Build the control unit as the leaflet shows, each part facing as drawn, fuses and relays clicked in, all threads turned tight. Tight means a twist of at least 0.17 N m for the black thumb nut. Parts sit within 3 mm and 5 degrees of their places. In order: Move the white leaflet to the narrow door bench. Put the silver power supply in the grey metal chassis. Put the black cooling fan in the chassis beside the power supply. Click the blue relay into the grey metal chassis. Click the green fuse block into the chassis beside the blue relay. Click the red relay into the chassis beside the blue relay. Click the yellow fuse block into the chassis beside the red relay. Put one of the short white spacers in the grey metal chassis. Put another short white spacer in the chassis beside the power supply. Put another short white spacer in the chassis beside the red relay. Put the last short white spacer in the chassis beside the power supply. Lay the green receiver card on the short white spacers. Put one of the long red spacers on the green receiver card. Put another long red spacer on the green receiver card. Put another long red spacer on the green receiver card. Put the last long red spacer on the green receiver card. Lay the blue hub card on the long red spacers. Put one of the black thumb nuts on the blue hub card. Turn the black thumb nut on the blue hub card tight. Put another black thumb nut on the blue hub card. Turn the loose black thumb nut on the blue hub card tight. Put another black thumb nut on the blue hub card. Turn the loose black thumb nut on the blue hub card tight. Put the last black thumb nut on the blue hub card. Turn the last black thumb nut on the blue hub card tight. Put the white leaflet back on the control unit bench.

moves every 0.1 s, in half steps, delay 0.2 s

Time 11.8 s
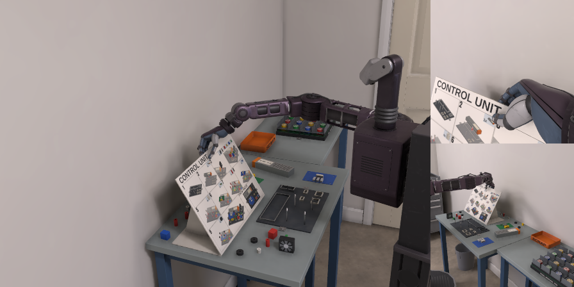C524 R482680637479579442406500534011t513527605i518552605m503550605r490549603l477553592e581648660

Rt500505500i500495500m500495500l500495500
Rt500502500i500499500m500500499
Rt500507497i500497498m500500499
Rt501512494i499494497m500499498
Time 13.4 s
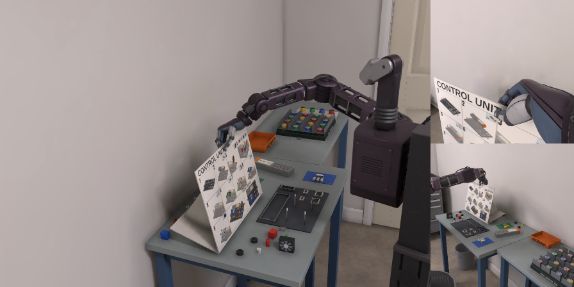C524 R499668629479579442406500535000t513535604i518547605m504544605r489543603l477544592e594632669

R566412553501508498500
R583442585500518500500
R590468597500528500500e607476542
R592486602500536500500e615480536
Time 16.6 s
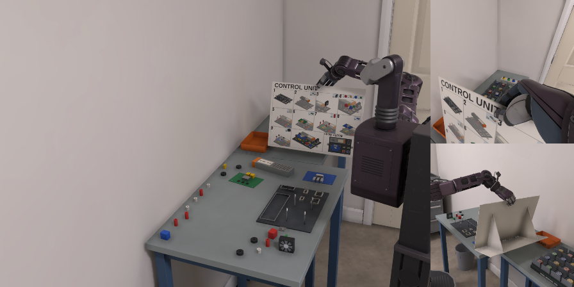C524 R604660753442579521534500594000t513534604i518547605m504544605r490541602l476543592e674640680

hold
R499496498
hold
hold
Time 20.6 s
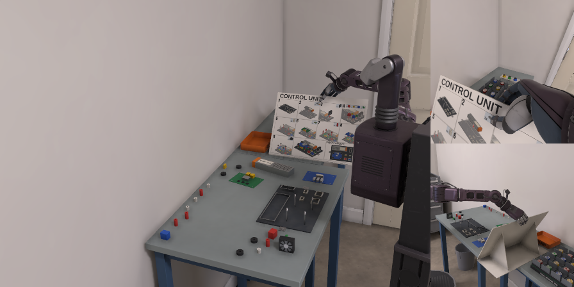C524 R614679774441579517527500596028t513520604i518563605m503559605r490555601l476560592e667644684

Ri500498500
hold
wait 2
R499488498
R499472498
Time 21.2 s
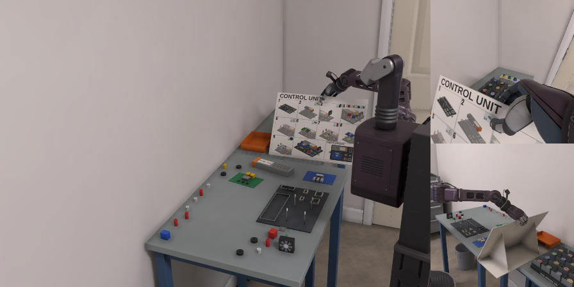C524 R615679773441579517527500596029t513518604i518561605m503560605r490561602l477563591e667645684

R496446493501496498500
R492422485499490496500
R477432469499474489500
R460480448497450481500
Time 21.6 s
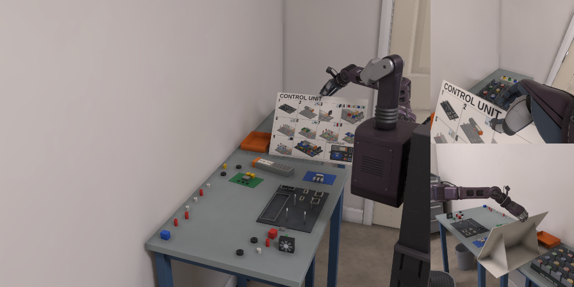C524 R614673773441579516526500597029t513518604i518561605m503560605r490561602l477563591e667643684

R450524434499434473500
R450542434502426469500
R452544439506426471500
R456542442508426471500
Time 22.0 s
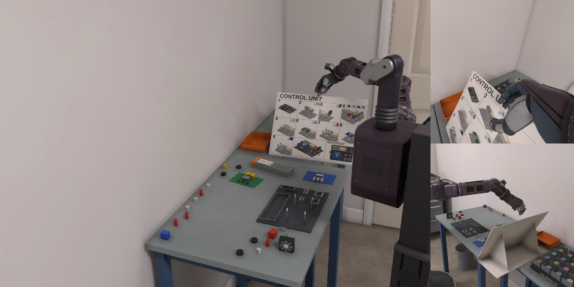C524 R607670763451587496492499600029t513518604i518561605m503560605r490561602l477563591e666641684

R458542443512426472500
R460542443515426475500e479506509
R460544443519426476500e484506504
R458546441522426479500e486506505
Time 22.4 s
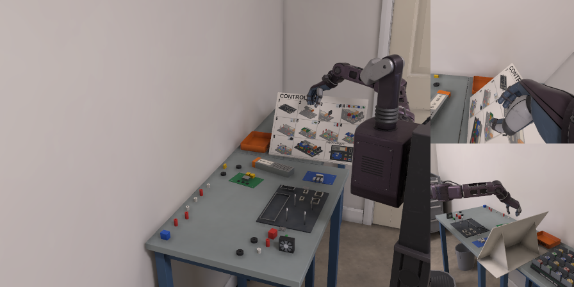C524 R599679751475595483444500583029t513518604i518561605m503560605r490561602l477563591e663643685

R459552439524428482500
R459558439525430486500
R467558447522442489500
R478550465516458494500
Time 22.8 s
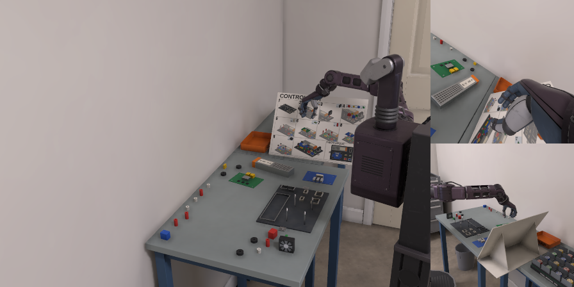C524 R592689740495599491411500546029t513518604i518561605m503560605r490561602l477563591e660645686

R491534481509476498500
R496516491504490499500
hold
R501498498500500500500
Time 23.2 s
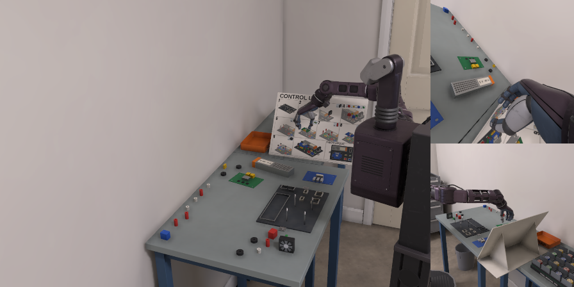C524 R588698735500600500402500522029t513518604i518561605m503560605r490561602l477563591e659648686

hold
hold
hold
hold
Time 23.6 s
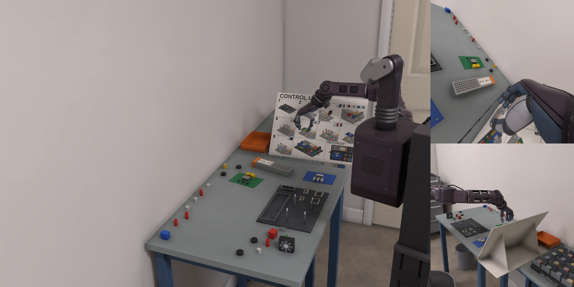C524 R588698735500600500402500521029t513518604i518561605m503560605r490561602l477563591e659648686

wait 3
Rt500499501i500502501m500501501
Rt500493501i500509502m500505501r500496498l500499500
Rt500483501i501516502m501514502r500482488l502488497
Rt500476499i502522499m502522501r501473469l504475486
Rt500478498i502519497m502523499r502480462l505472467
Rr501492468l504484467
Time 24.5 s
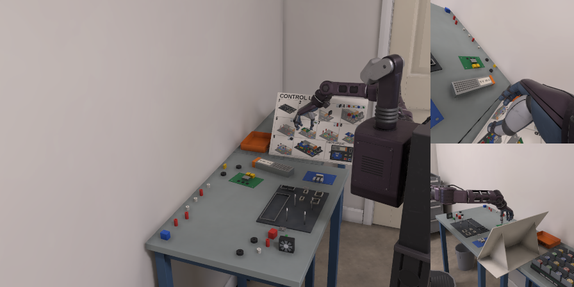C524 R588698735500600500402500521052t513507606i518574607m503570607r490548595l478555590e659648686

Rr501499486l501495477
hold
Rr500500498l500500498
Rr500501497l500501497 B500497503
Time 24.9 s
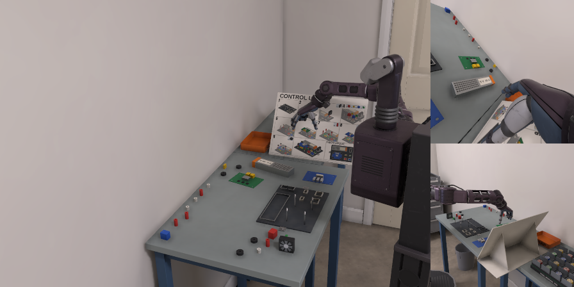C524 R588698735500600500402500521081t513490603i520589604m505589605r492533558l482532554e659648686

B502488515
B504476531
B506464545
B507456554
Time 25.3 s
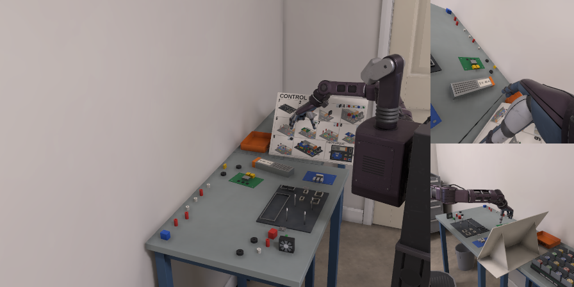C524 R585698735500600501402500519081t513489603i520589604m505589605r492534555l482533551e658648688

B508453557
B507458553
B506465544
B504477530
